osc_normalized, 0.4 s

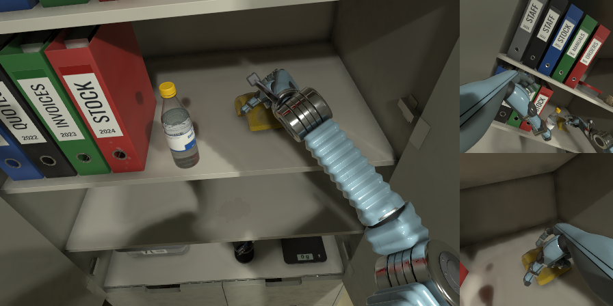R 670 -216 1412, 35 69 -63, 89 -45 0, 55, tips 16 36 128, 16 146 128, 7 68 82, -9 63 71, -20 61 62. L 321 208 1640, 26 -89 -37, -96 -21 -15, 108, tips 16 -23 126, 25 -155 127, 7 -155 127, -11 -156 122, -28 -156 103. Camera 83 -178 1826, 70 5 -72, -2 -100 -9

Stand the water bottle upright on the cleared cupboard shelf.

[-0.354, 0.390, -0.006, 0.057, -0.019, 0.366, -0.29, 0.000, -0.033, -0.004, 0.000, 0.006, 0.000, 0.000, 0.000, 0.000, 0.000, 0.000, 0.000, 0.000, 0.000, 0.000, 0.000, 0.001, 0.000, 0.000, 0.000, 0.000, -1.00, 0.000, 0.000, 0.000, 0.000, 0.000, 0.000, 0.000, 0.000, 0.000, 0.000, 0.000, 0.000, 0.000, 0.000, 0.000]
